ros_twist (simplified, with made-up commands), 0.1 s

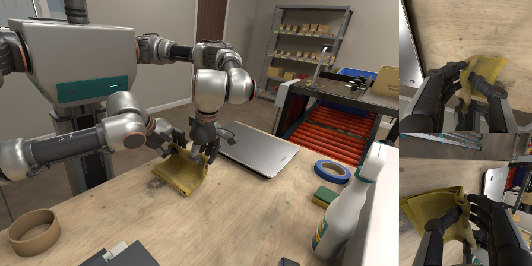R 492 75 86, 3 71 -70, -4 70 71, 8, tips 0 -12 146, 23 12 146, 0 13 148, -23 11 147. L 597 86 91, -11 16 -98, 5 -99 -16, 10, tips 0 13 145, 23 -7 146, 0 -14 148, -23 -9 147. Camera 912 -321 445, -56 68 -46, 74 67 8

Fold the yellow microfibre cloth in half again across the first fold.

right_twist: {linear: {x: -0.003, y: 0.027, z: -0.028}, angular: {x: -0.76, y: -0.06, z: 0.03}}
right_gripper: {position: 0.000}
right_thumb: {thumb_x: 0.000, thumb_y: 0.000, thumb_z: 0.000}
right_index: {index_x: 0.000, index_y: 0.000, index_z: 0.000}
right_middle: {middle_x: 0.000, middle_y: 0.000, middle_z: 0.000}
right_ring: {ring_x: 0.000, ring_y: 0.000, ring_z: 0.000}
left_twist: {linear: {x: -0.006, y: 0.026, z: -0.027}, angular: {x: -0.33, y: 0.01, z: -0.01}}
left_gripper: {position: 0.000}
left_thumb: {thumb_x: 0.000, thumb_y: 0.000, thumb_z: 0.000}
left_index: {index_x: 0.000, index_y: 0.000, index_z: 0.000}
left_middle: {middle_x: 0.000, middle_y: 0.000, middle_z: 0.000}
left_ring: {ring_x: 0.000, ring_y: 0.000, ring_z: 0.000}
